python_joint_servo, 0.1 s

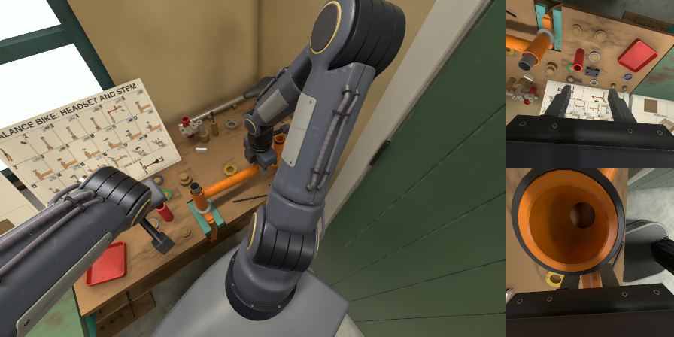R joints 58 15 18 126 -40 32 -81, 268 -412 853, 0 0 -100, -95 30 0, 28. L joints -72 27 -17 114 -32 43 68, 339 -72 1022, 42 -7 -91, 16 99 0, 59. Torso joints 512. Base. Camera 16 -58 1513, 34 -43 -84, -78 -62 0
right.servo_j([1.015, 0.266, 0.308, 2.204, -0.696, 0.553, -1.418])
right.gripper.move(0.028)
left.servo_j([-1.254, 0.471, -0.293, 1.990, -0.565, 0.752, 1.179])
left.gripper.move(0.059)
torso.move(0.512)
base.move(0.000, 0.000, 0.000)

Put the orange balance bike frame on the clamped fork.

right.servo_j([1.016, 0.263, 0.309, 2.203, -0.691, 0.555, -1.423])
right.gripper.move(0.016)
